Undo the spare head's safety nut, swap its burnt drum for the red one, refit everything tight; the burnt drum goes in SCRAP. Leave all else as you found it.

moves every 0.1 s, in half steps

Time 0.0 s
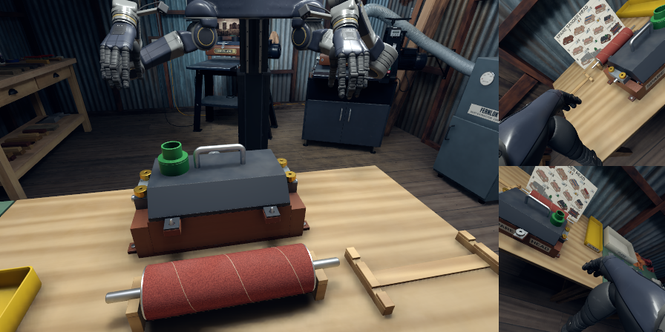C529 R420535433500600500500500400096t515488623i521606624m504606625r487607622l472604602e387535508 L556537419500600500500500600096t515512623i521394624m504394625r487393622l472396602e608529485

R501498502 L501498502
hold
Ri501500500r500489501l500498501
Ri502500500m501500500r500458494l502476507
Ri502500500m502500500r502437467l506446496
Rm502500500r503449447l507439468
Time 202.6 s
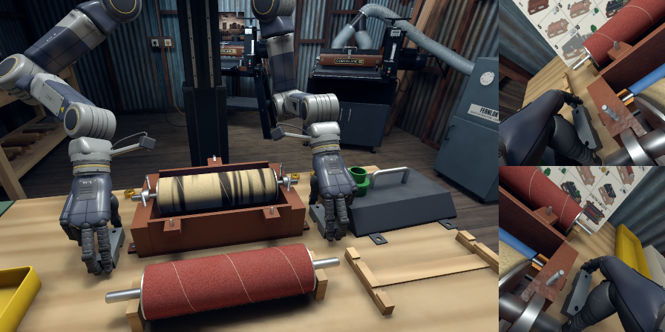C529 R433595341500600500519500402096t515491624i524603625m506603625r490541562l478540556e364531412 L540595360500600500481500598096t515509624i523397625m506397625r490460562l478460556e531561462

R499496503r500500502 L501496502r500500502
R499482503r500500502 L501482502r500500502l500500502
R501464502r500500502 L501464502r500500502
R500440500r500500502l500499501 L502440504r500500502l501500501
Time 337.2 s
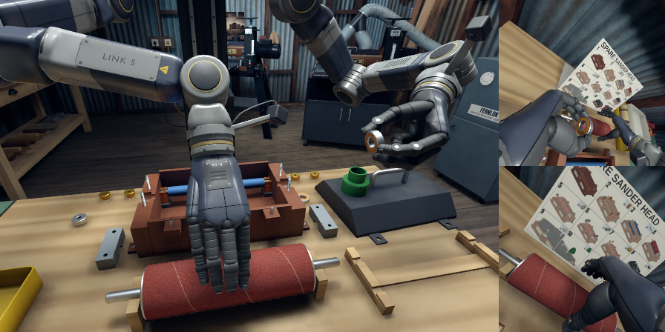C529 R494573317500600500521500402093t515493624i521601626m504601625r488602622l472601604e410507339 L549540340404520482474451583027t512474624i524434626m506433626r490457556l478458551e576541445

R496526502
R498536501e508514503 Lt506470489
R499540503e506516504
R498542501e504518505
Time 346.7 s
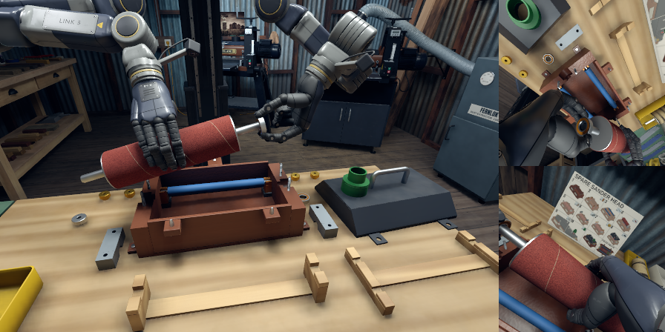C529 R464557365518598503526498403066t515509625i520590626m504590626r487590622l472599605e369501392 L507546374405523477479403490026t513475624i524434625m506433626r490457556l478458551e575534454

L497498503566486516500
L497500503565486517500
L497500503564484515500
L497498503563486513500e494482457
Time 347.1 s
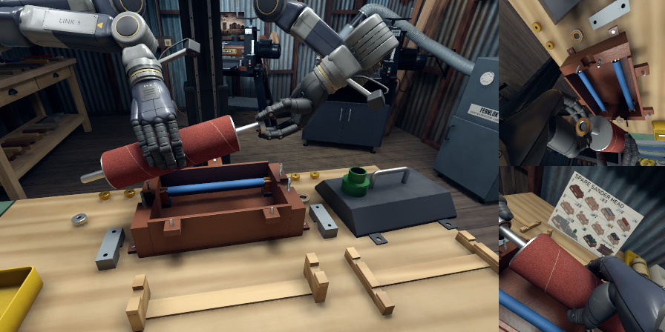C529 R464557365518598503526498403066t515509625i520590626m504590626r487590622l472599605e369501392 L507546374405523478494418443026t513475624i524434625m506433626r490457556l478458551e575529444

L496498502556488512500t506470489
L496500502544490511500e497484473
L497500503523494507500
hold
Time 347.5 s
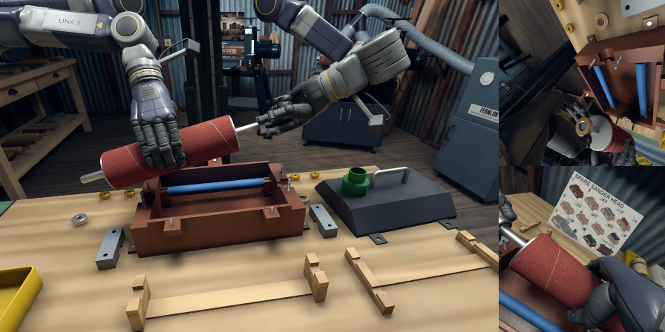C529 R464557365518598503526498403066t515509625i520590626m504590626r487590622l472599605e369501392 L507546374405522478502436423026t513475624i524434625m506433626r490457556l478458551e575526438

Lt507469489
L499498503500500500500
hold
L497498503497500499500
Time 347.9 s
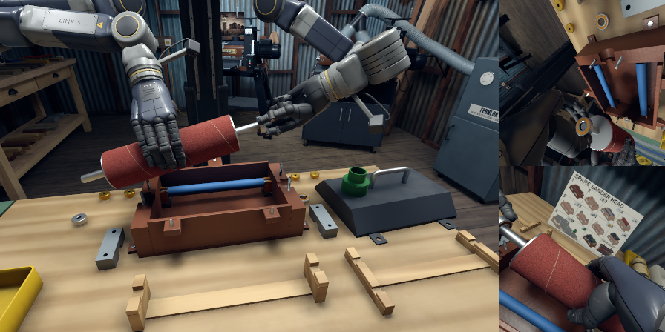C529 R464557365518598503526498403066t515509625i520590626m504590626r487590622l472599605e369501392 L507546374405522478502436423027t514475624i524434625m506433626r490457556l478458551e575526438

L497500503483504497500
L495500502464508492500
L495500502449512488500
L495498502439514486500e511506530
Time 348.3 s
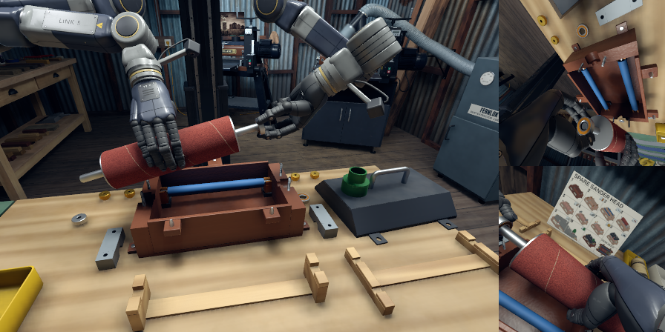C529 R464557365518598503526498403066t515509625i520590626m504590626r487590622l472599605e369501392 L506546374405522478493417445026t519475624i523434625m506435625r490457556l478458551e576527442

L495498502434514486500t500469488m500512495
L496500502434516484500
L496500502434516484500t498469489m500511496e500522544
L496500502434516484500
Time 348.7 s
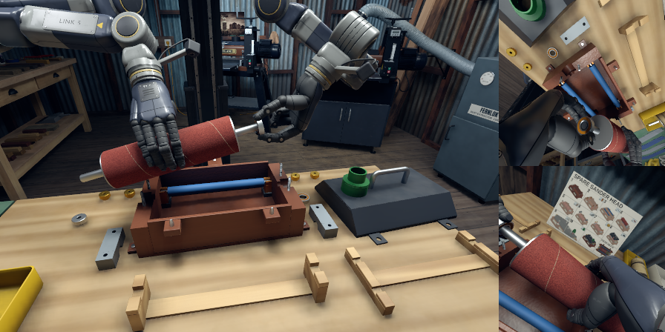C529 R464557365518598503525498403066t515509625i520590626m504590626r487590622l472599605e369501392 L506547374405522478479403492026t520475624i523433625m505435625r490457556l478458551e577531451

L495498502432516485500t497470489
L495498502432516485500e483536560
L495498504434516484500t496470489
L495500504434516484500
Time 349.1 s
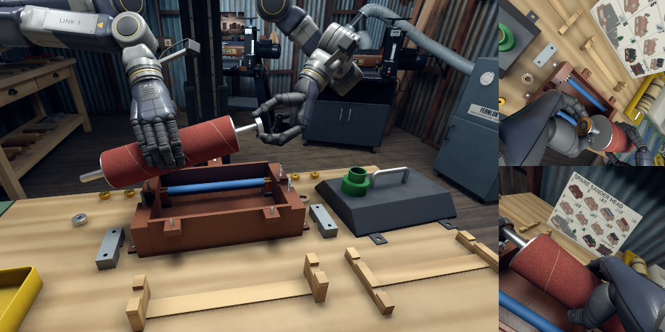C529 R464557365518598502526498403066t515509625i520590626m504590626r487590622l472599605e369501392 L506547374405522478470414541026t517475624i523433625m505434625r490457556l478458551e574538464

L495500502432514485500e462544566
L495498502434514486500
L496498502443514486500m501514494
L496498502453510488500
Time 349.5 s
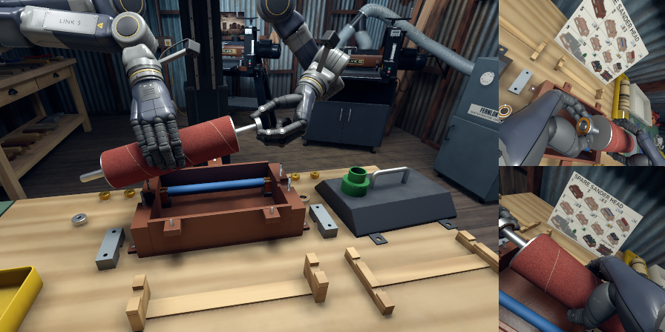C529 R464557365518598503526498403066t515509625i520590626m504590626r487590622l472599605e369502392 L506547374405522478469444577026t516475624i523433625m506434626r490457556l478458551e565547477

Rt501550485i501478500m500480497r502492499 L497498503473506493500
hold
L497500503
hold
L497500503500500500500
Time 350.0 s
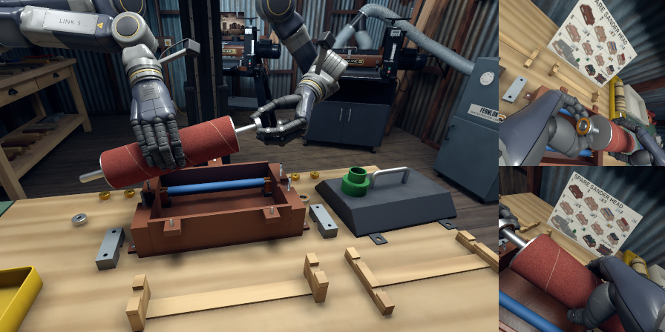C529 R464557365518598503526498403066t515509625i520591627m503590626r488591621l472599605e369502392 L505547374405522478469450581027t515475624i523433625m507434626r490457556l478458551e562548480

Rr501491500 L497500503515496504500
L495500502535492509500t499470490i498517495
L495498502551488510500e541470444
L495498502560486512500
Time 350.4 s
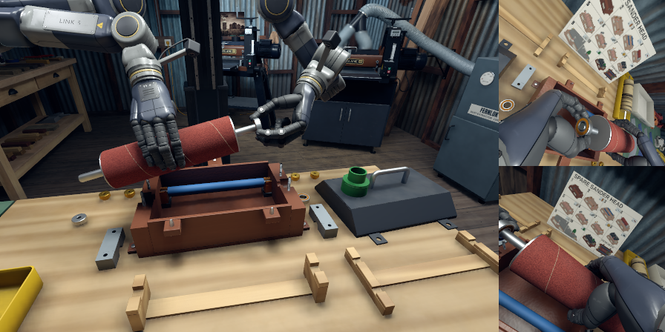C529 R464557365518598503526498403066t514509625i520590627m503590626r488591621l472599605e369501392 L505547374405523477468431565026t509475624i524436625m507433626r490457556l478458551e567545474

L495500502564486515500t508469489i498513495
L495500502565486517500e535458427
Rt505550485 L495498502566484516500t515469490m498517494
L495498502566484514500
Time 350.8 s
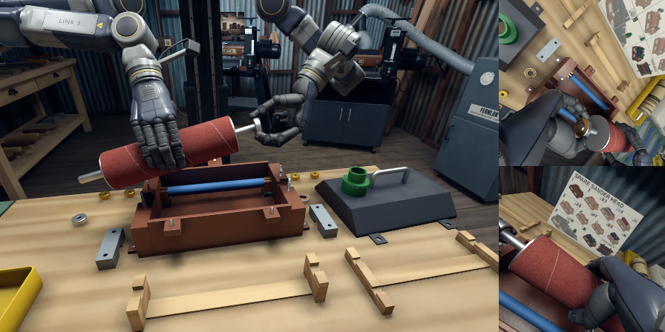C529 R464557365518598503526498403066t513509625i520590627m503590626r488591621l472599605e369501392 L505547374405522478473406521025t506474623i525437624m507432626r490457556l478458551e574537460

L495500502566486514500t515469489i497512496m498517493
L495500502566486516500e507466438
L495498502566486516500
L495498502566484514500
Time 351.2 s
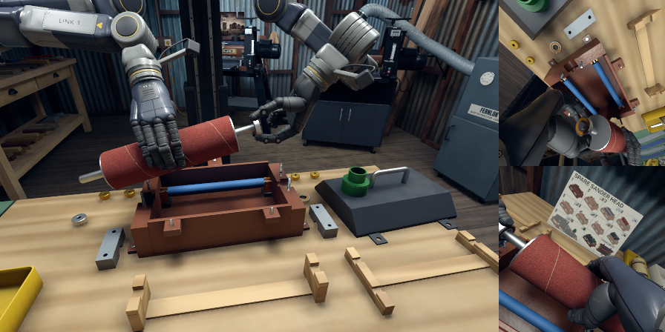C529 R464557365518598503526498403066t514509625i520590627m503590626r488591622l472599605e369501392 L504547374405522478484406471026t513475624i525434625m506433626r490457556l478458551e576530447

L495498502566484514500t508470489i497516495m500516494
L495498502564486515500
L495500502555488515500e488488464
L495500502542490510500
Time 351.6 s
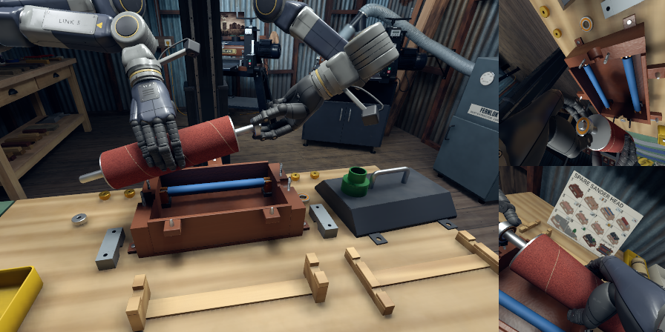C529 R464557365518598503526498403066t514509625i520590627m503590626r488591622l472599605e369501392 L504547373405522478499428431026t514475624i525434625m506433626r490457556l478458551e574527439

L495498502507498501500
L495498502473506494500
L495500502451512489500
L495500502439514486500
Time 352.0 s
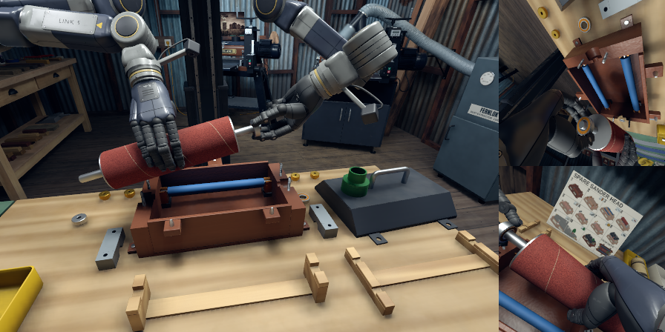C529 R464557365518598503525498403066t515509625i520591627m503590626r488591622l472599605e369501392 L504547373405523478495420440026t520475624i524433625m506435625r490457556l478458551e574528441

L495500502434516486500t500469489i497518494m499513495e509512535
L495498502434516486500
L495498502432516485500t496469489m500511496
L494500501432516485500
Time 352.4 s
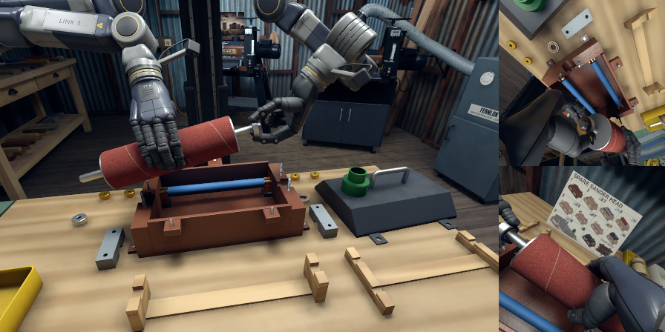C529 R464557365518598503525498403066t515509625i520591627m503590626r488591622l472599605e369501392 L503547373405522478480403486026t521475624i524433625m505436625r490457556l478458551e576532450

L494500501434516484500e493530552
L495498502434514484500t497470489i498517494
L493498503432516485500
Rr500491499 L493498503432516485500e470540564
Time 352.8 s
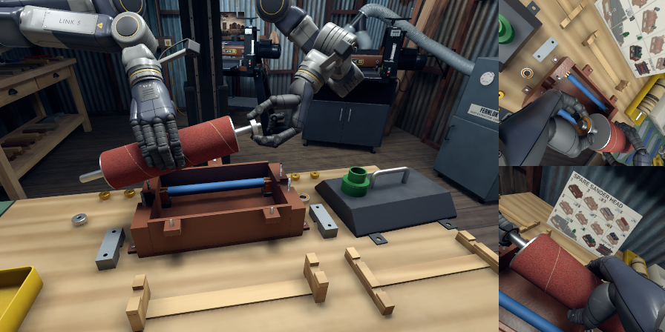C529 R464557365518598503525498403066t515509625i520591627m503590626r488591622l472599605e369501392 L503547373405522478471411536026t518475624i524433625m506435626r490457556l478458551e572540463

L495498502434516484500e466538566
L495498502434516486500t497470489m500513494
L495498502441512487500e460530553
L495500502453510488500
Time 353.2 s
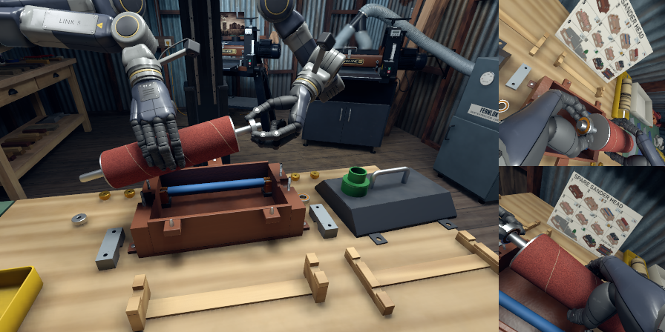C529 R464557365518598503526498403066t515509625i520591627m503590626r487590621l472599605e369501392 L503547373405522478469441574026t515475624i524434625m506434625r490457556l478458551e564547476

L495500502473506493500
hold
L497498503
hold
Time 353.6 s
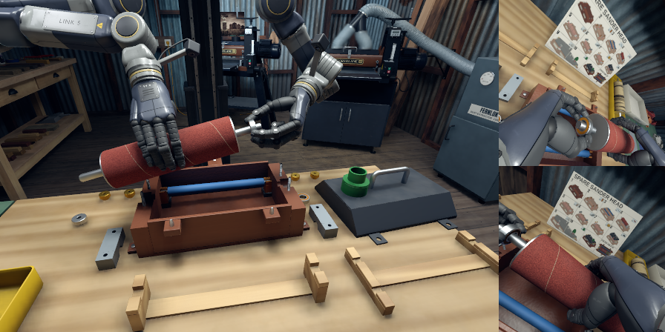C529 R464557365518598503526498403066t515509625i520591627m503590626r487590621l472599605e369501392 L503547373405522477469451581026t513474624i524434625m506433626r490457556l478458551e562548479

L495498504502500499500
L495500504517496503500
L495500504535492509500t503471490i497516495m500516494
L495498502550490513500
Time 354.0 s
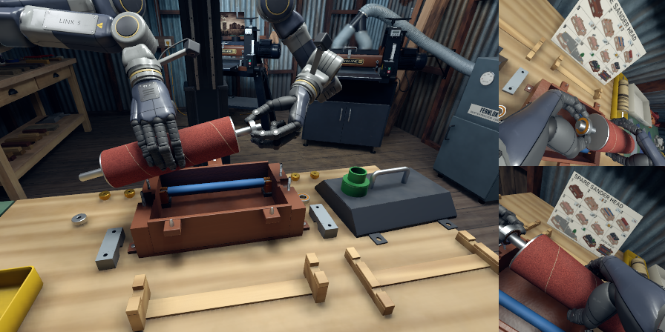C529 R464557365518598503526498403066t515509625i520590627m503590626r487590621l472599605e369501392 L503547373405522477468439573026t510474623i524435625m506432626r490457556l478458551e564547476

L495500502559488515500t507471490e541466431
L495500502564486515500
L495498502566484514500t511470490
L495498502566484514500
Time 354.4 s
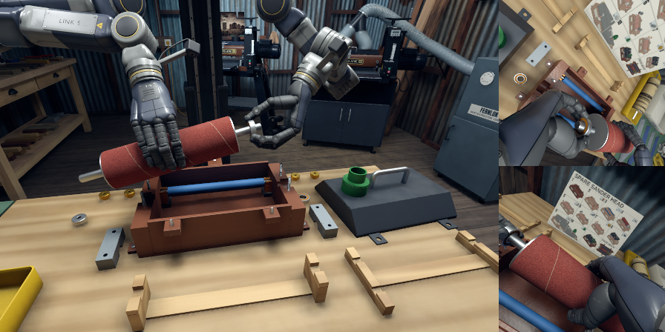C529 R464557365518598503526498403066t514509625i520590627m503590626r487591621l472599605e369501392 L502548373405522477471410534026t509474623i524435625m506432626r490457556l478458551e572540462

L493500503566486516500e519460430
L493500503566486516500
L495498502566486514500t510470489
L495498502566486514500
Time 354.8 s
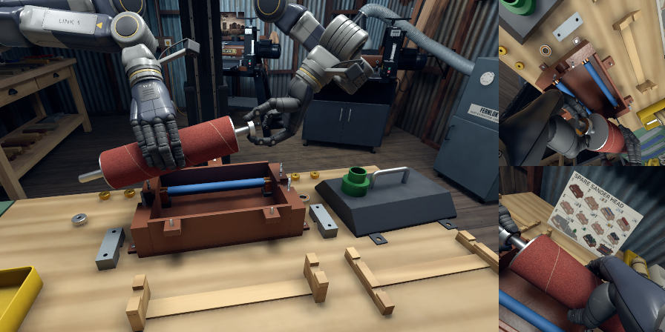C529 R464557365518598503526498403066t514509625i520590627m503590626r487591621l472599605e369501392 L502548373405523478481403484026t511475624i524435625m506432626r490457556l478458551e574533448

L495498502566484516500
L495498502566484516500e492480453
L495500502564486515500
L495498502556488512500
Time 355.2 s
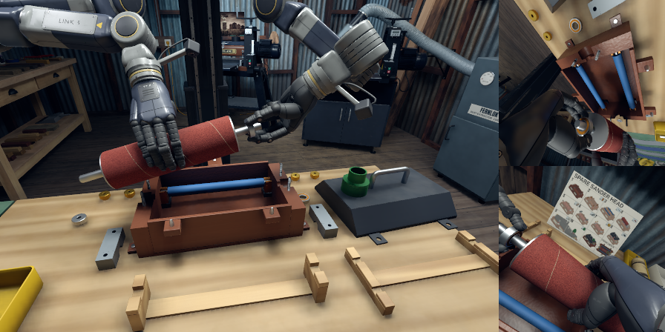C529 R464557365518598503526498403066t514509625i520591627m503590626r487591621l472599605e369501392 L501548373405523478496422438026t513475624i524434625m506433626r490457556l478458551e573529439

L495498502544490511500
L497498503525494506500
hold
hold
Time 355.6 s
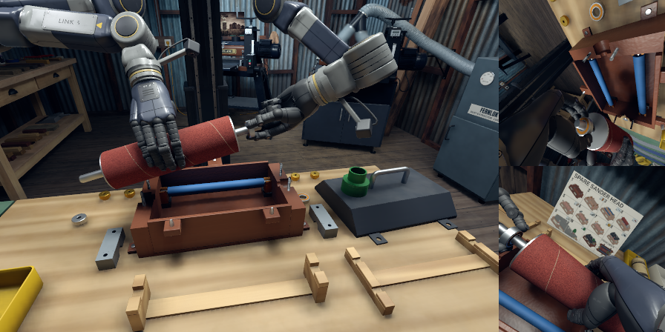C529 R464557365518598503526498403066t514509625i520591627m503590626r487591621l472599605e369501392 L501548373405523478502436423026t514475624i524434625m506433626r490457556l478458551e571529436

L495500502483504497500
L495500502464508492500
L495500502449512488500e512502521
L495498502439514486500
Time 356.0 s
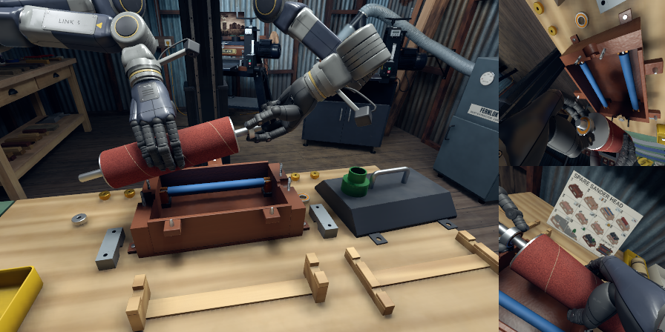C529 R464557365518598503525498403066t514509625i520591627m503590626r487590621l472599605e369501392 L501548373405523478495420440026t520475624i524433625m506435625r490457556l478458551e573530439

L495498502434516486500
L495500502432516485500t498470489i497518494m500512495
L495500502432516485500e504518542
L495498502434516484500t496470489i498518494
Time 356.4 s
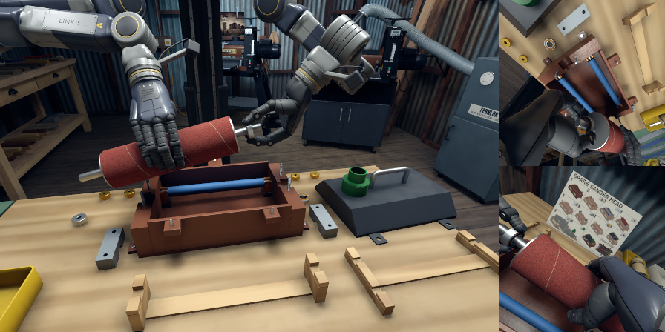C529 R464557365518598503525498403066t515509625i520591627m503590626r487590621l472599605e369502392 L501548373405522478480403486026t522475624i523433625m506436625r490457556l478458551e574533448

L495498502434516484500
L494498501432516485500t495470489
L494498501432514485500e480536562
L493498503434514484500t495470490
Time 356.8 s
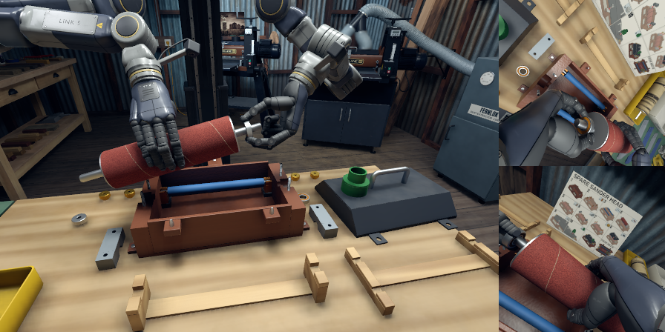C529 R464557365518598503525498403066t515509625i520591627m503590626r487590621l472599605e369501392 L500548372405522478471411536026t519475624i524433625m506435625r490457556l478458551e571541461

L493498503434516484500
L495500502434516486500e461536564
L495500502441514487500
L495498502453510488500t501469489i498515495
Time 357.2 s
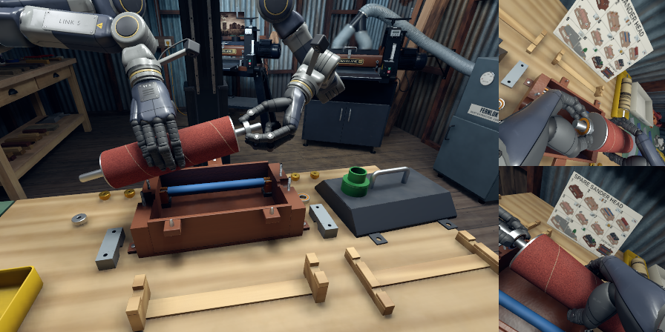C529 R464557365518598503526498403066t515509625i520591627m503590626r487590621l472599605e369502392 L500548372405522478469441574027t514476624i524435625m506434625r490457556l478458551e564548475

L495498504473506493500
hold
hold
L497498503t501476493i498511497m500511496
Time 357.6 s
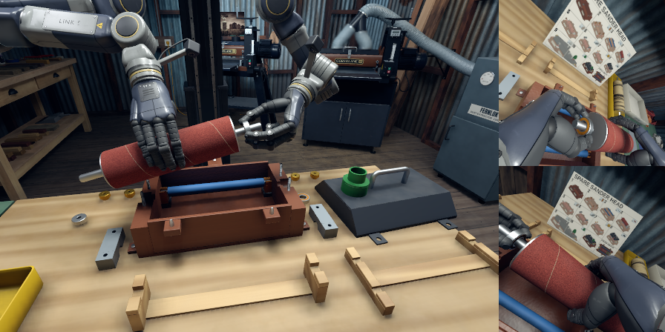C529 R464557365518598503526498403066t515509625i520590627m503590626r487590621l472599605e369502392 L500548372405522477469451581027t514476624i524434625m506434625r490457556l478458551e561549478

L500498504t500492498i499504499m500504499
L502498505t500501500i500499500m500499500
Lt500502500i500498500m500498500
Lt500503500i500497500m500497500
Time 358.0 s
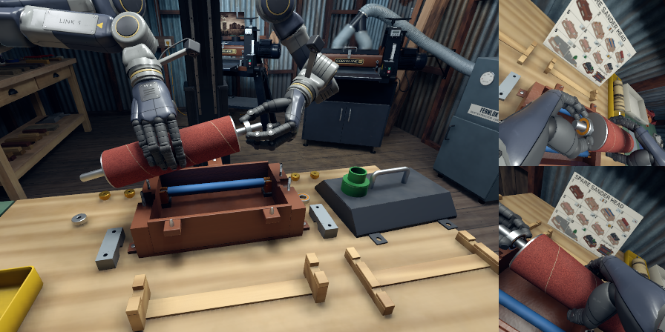C529 R465557365518598503526498403066t515509625i520590627m503590626r487590621l472599605e369502392 L500548373405522478469451581031t514478624i524432625m506432626r490457556l478458551e562549478

L502496504t500503500i500496500m500496500
L516494506493502499500t500508500i500491500m500489499r500501502l500502504
L534492511483504497500t501506500m501489499r500502506l500501503
L558492518466508493500t501503500m501494500r500501504l501502506
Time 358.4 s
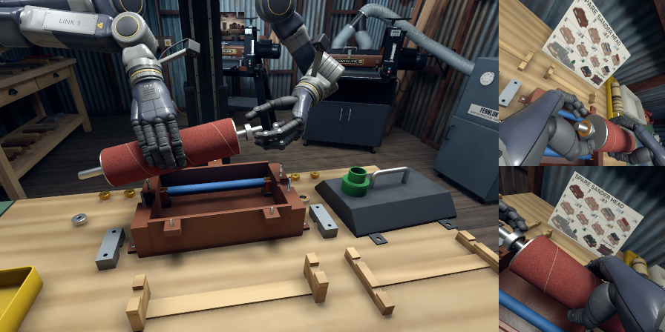C529 R464557365518598503526498403066t515509625i521590627m503590626r487590621l472599605e369501392 L505547374405522478471459586048t515485624i524424625m506421625r490459560l478460554e562548481

Rm502479496r500490500 L577492525455510487500i500498500
L583496528463510475500m500502500r500500502l500500503
L577504529475510465500l500500502e514478527
L562510525489510457500r500500502l500500502
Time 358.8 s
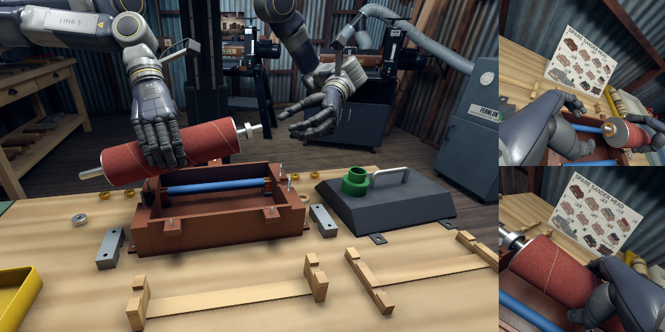C529 R464557365518598503526498403066t515509625i521590627m504590625r487590621l472599605e369501392 L523548379409536478472487595047t515484624i524423625m506422625r490459562l478461558e561546492

R498492501498498501500 L544514520500506452500r500500502
R496492502496482502500 L529516515504506450500r500500502
R493492503493462503500 L521518512506506449500
R488492503487438506500e464442523 L516524510506506449500r500501502
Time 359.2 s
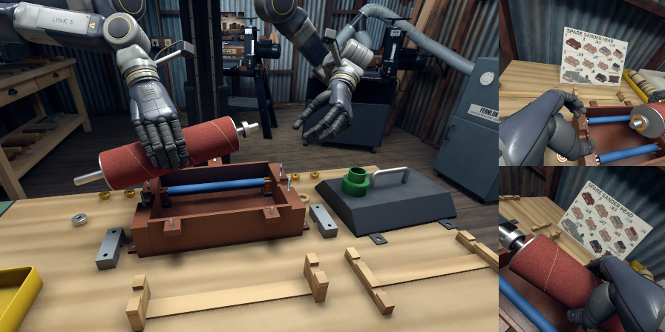C529 R464557365515599503546496411066t516509625i521590627m504590625r487590621l472599605e366499394 L530553382429568484473494596047t515484624i524423625m506422625r490459565l478461559e570537492

R486494504485422507500e471414518 L511526510505506452500
R490492502487432506500e488404508 L506524508504504461500
R495490502491448504500e510412498 L504520505505502472500l500500501
R497490503494454505500e518424492 L503520503503502477500e515488480
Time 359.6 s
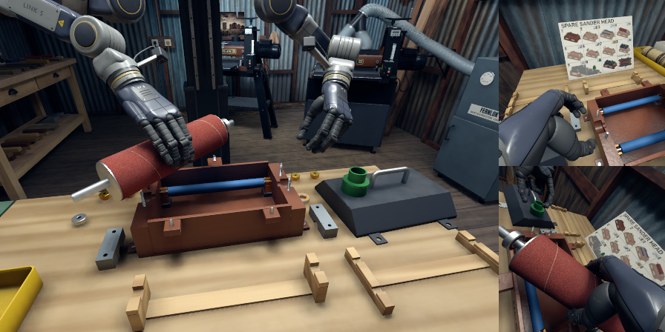C529 R461557365509600500582493443066t516509625i521590627m504589625r487590621l472599605e364481396 L533559383449586489475498597047t515484624i524423625m506422625r490460566l478461559e576532489

R498492501494456505500e519448494 L502520504503504477500
R497490499493456503500e504498498 L500520504504504474500
R496490502495456504500e488540503 L497524503504504474500
R498490505495454504500e491560500 L495524502503504477500e505502482
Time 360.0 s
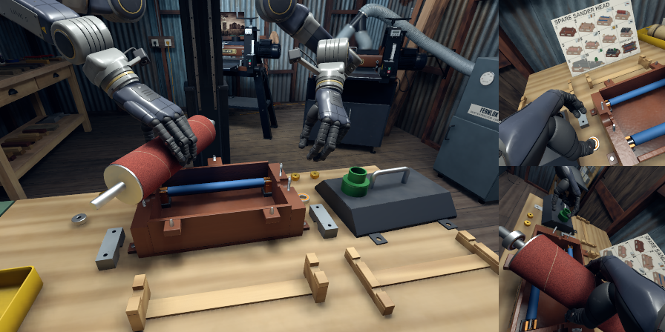C529 R461557365505600499596495473066t516509625i521590627m504589625r487590621l472599605e364479395 L533565383466594493478500598047t515484624i524423625m506422625r490460566l478461560e578531484

R500492504495452504500e498560496 L495526502504502474500e502506471
R501492502496436506500e517558484 L495540502507504466500
R503494501495418509500e535554471 L495554502508506459500
R504492500496410500500e546548466 L496556500506504464500
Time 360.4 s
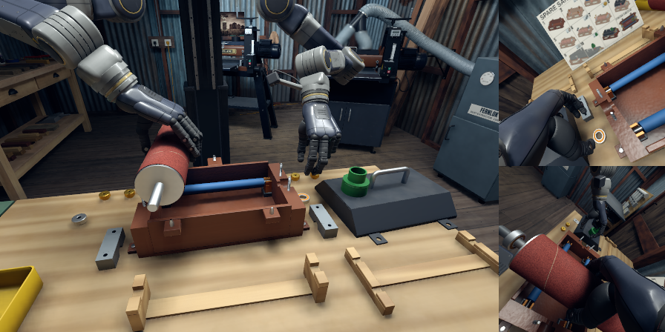C529 R461557364502600497597499526066t516509625i521590627m504589625r487590621l472599605e367492392 L533575383491600498481500598047t515484624i524423625m506422625r490460566l478461560e578532476

R503492501499408492500e554542465 L496550502504504474500
R501492502498408490500e561530464 L497546503502502486500
R499492503497410488500e569516462 L500544504
R499492503494410487500e573504463 L500540504
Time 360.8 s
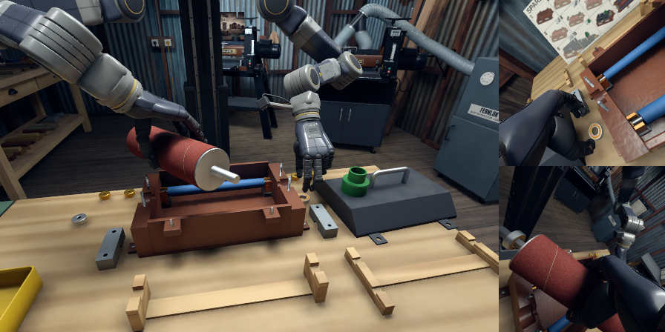C529 R461558364512599500558493581066t516509625i521590627m504589625r487590621l472599605e380500385 L533586383500600500482500598047t515484624i524423625m506422625r490460566l478461560e576535473

R501492502492410486500e576496464 L502534504
R501492502490410487500t501550484r501490500e574490469 L501520502
R500492500487414486500e567486474 L499504503
R500492500488430488500e548486485
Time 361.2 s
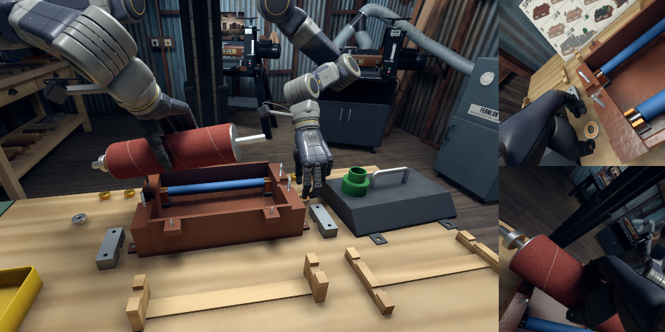C529 R463558363522598504495497600066t516509625i521590627m505589625r488590621l472599605e394499379 L533589383500600500482500598047t515484624i524423625m506422625r490460566l478461560e575537474

R499492503490450493500e534486489
R497490503494474496500e517492494
Re507496497
hold
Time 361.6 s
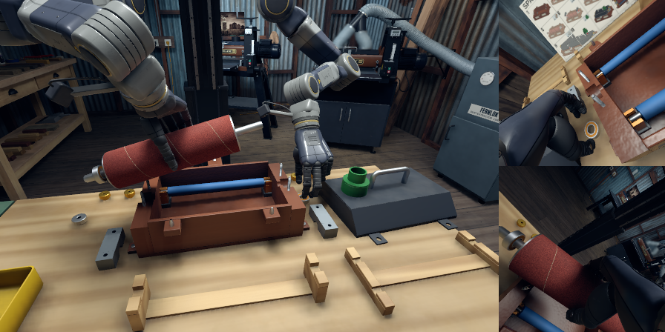C529 R463557363524597504478501598066t516509625i522590627m505589625r488590621l472599605e398497378 L533589383500600500482500598047t515484624i524423625m506422625r490460566l478461560e575537474

hold
hold
hold
R498492505
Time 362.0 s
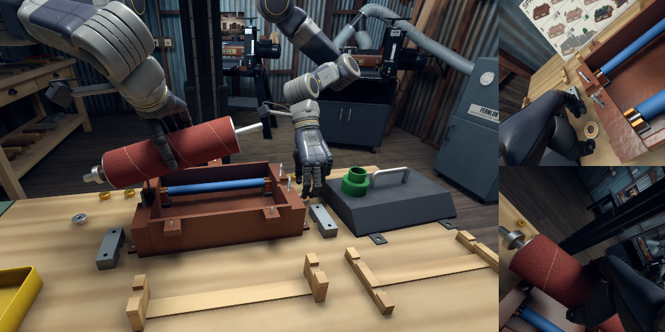C529 R463557363524597504479501598066t516509625i522590627m505589625r488590621l472599605e398497377 L533589383500600500482500598047t515484624i524423625m506422625r490460566l478461560e575537474

hold
R498492505
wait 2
R499492503
Le479522512
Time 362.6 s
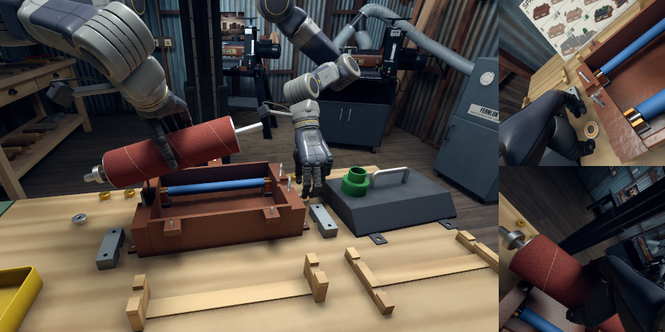C529 R463558364524597504479501598066t516509625i522590627m505589625r488590621l472599605e398497378 L533589383500600500482500598047t515484624i524423625m506422625r490460566l478461560e575537474

Le452546526
Le438554528
Le435552525
Le430548520
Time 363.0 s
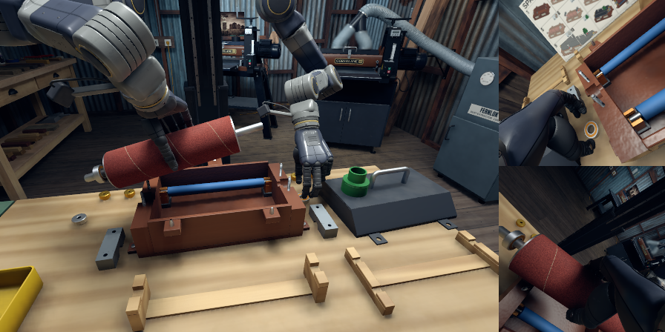C529 R463558364524597504479501598066t516509625i522590627m505589625r488590621l472599605e398497378 L533589383500600500482500598047t515484624i524423625m506422625r490460566l478461560e563547481

Rt500550484i499478499r501490500 Le427544518
Le424540512
Le424536508
Le427530504
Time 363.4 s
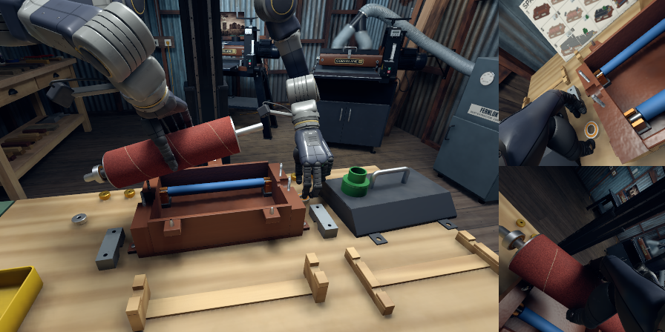C529 R463558364524597504479501598066t516509625i521590627m505589625r489590621l472599605e398497378 L533589383500600500482500598047t515484624i524423625m506422625r490460566l478461560e547556484

Le450518501
hold
hold
L502500504
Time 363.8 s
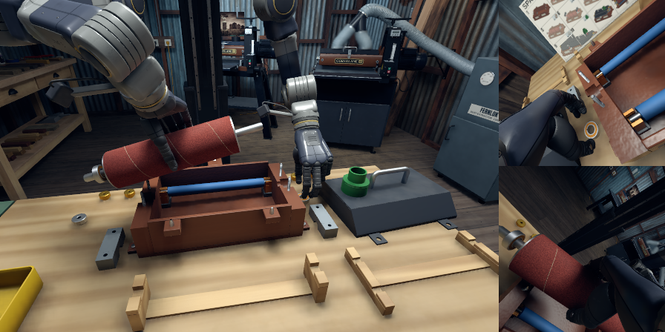C529 R463558364524597504479501598066t516509625i521590627m505589625r489590621l472599605e398497378 L533589383500600500482500598047t515484624i524423625m506422625r490460566l478461560e541558484

hold
L499500503
L499512503e513498499
L500526504t500497500i500503500m500503500e529490502
